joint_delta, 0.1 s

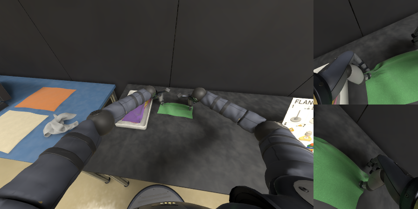R joints 51 48 -60 89 33 -70 54, 622 -327 17, -3 -8 -100, 97 -26 -1, 28, tips 15 17 125, 15 76 125, 6 44 74, -10 40 66, -22 39 59. L joints 70 -8 -83 36 64 -39 39, 688 -136 15, -8 -30 -95, -97 26 -1, 1, tips 15 -28 124, 18 -44 123, 7 -45 63, -10 -43 56, -22 -42 51. Torso joints 688. Base. Head -8 46. Camera 128 -11 581, 69 -10 -72, -14 -99 0

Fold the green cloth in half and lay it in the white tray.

R500496499493499503498499t500500500i500500500m500500500r500500499l500500500 L498495501488502506492499t501479494i504516491m500500500r500500500l500500500 B500500500
